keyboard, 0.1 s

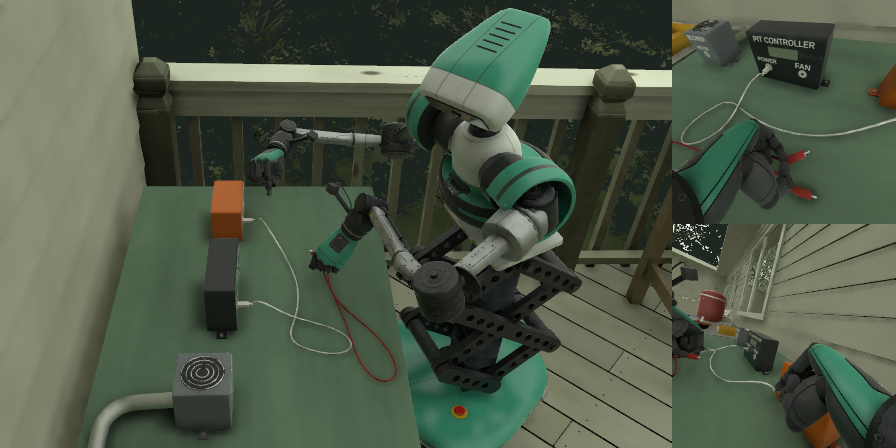R -131 1117 1584, 2 67 -74, -52 -63 -58, 0, tips 21 44 80, 17 46 124, 6 44 75, -10 40 66, -22 38 60. L 17 1171 1359, -18 89 43, 63 -23 74, 0, tips 17 -37 106, 19 -52 108, 7 -45 63, -10 -43 56, -22 -41 51. Base. Camera 1933, 3 61 79, 100 -5 0

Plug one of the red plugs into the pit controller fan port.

L> a8 s5 i1 q4 l1 middle -1 1 2 little 0 0 1
